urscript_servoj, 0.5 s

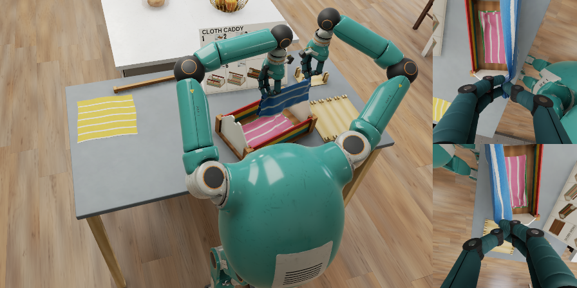R joints 117 81 -70 104 118 -107 37, 402 -261 1195, 3 2 -100, 95 30 3, 0, tips 0 1 143, 12 -2 145, -12 1 145. L joints 131 32 -69 88 120 -100 107, 342 -73 1197, 3 1 -100, -96 -29 -3, 0, tips 0 5 142, 12 -8 146, -12 -8 146. Torso joints 470. Base. Camera -542 412 2090, 60 -21 -77, -27 -96 5
servoj([2.0474, 1.4172, -1.2151, 1.8079, 2.0635, -1.8602, 0.6410]) # right
rq_move(255) # right
set_thumb([0.000, 0.001, 0.143]) # right
set_index([0.012, -0.002, 0.145]) # right
set_middle([-0.012, 0.001, 0.145]) # right
servoj([2.2878, 0.5505, -1.2054, 1.5357, 2.0937, -1.7377, 1.8623]) # left
rq_move(255) # left
set_thumb([0.000, 0.005, 0.142]) # left
set_index([0.012, -0.008, 0.146]) # left
set_middle([-0.012, -0.008, 0.146]) # left
set_torso([0.470])
set_base([0.000, 0.000, 0.0000])

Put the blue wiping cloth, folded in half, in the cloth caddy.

rq_move(254) # right
set_thumb([0.000, 0.018, 0.132]) # right
set_index([0.012, -0.016, 0.137]) # right
set_middle([-0.012, -0.015, 0.137]) # right
set_thumb([0.000, -0.010, 0.133]) # left
set_index([0.012, 0.008, 0.138]) # left
set_middle([-0.012, 0.009, 0.137]) # left
set_base([0.000, -0.001, 0.0008])
